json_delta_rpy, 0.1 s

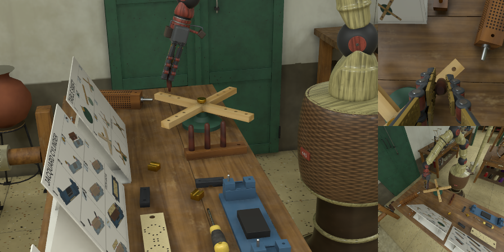R 579 -326 943, 30 -2 -95, -11 -99 -2, 16. Base. Camera 1078 1466 1536, -28 -88 -39, -95 32 -3

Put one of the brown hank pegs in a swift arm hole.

{"arm": {"position": {"x": -0.2, "y": 0.4, "z": 0.3}, "grip": 0.06}}
